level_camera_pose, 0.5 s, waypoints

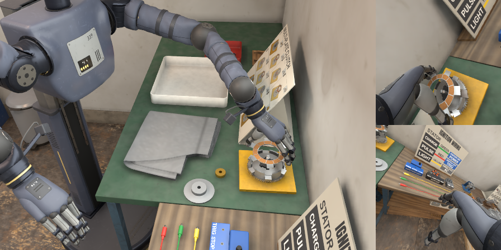R -299 653 443, 0 100 0, 87 0 -49, 96, tips 15 -12 123, 21 106 124, 4 106 125, -13 107 122, -28 104 102. L 218 764 742, 5 100 3, -80 2 59, 96, tips 15 21 118, 21 -115 119, 4 -114 122, -12 -107 121, -28 -105 102. Camera 1705, -2 65 76, 100 4 0
R425663361500600500587500451096t500500500i500500500m500500500r500500500l500500500 L555691435505600503420502559096t500500500i500500500m500500500r500500500l500500500

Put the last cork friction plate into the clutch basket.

L555693435504600502419502559096t498496501i500504502m500506502
